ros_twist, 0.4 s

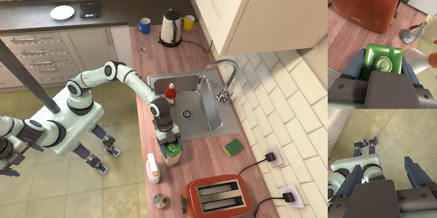R 194 -241 1215, 0 0 -100, 0 -100 0, 94. L 623 102 1103, 54 -35 -77, -55 -83 0, 69. Camera 687 -135 1899, -23 44 -87, 86 52 4

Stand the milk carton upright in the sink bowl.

right_twist: {linear: {x: 0.000, y: 0.000, z: 0.000}, angular: {x: 0.00, y: 0.00, z: 0.00}}
right_gripper: {position: 0.094}
left_twist: {linear: {x: -0.002, y: 0.000, z: 0.073}, angular: {x: 0.00, y: 0.00, z: 0.00}}
left_gripper: {position: 0.066}
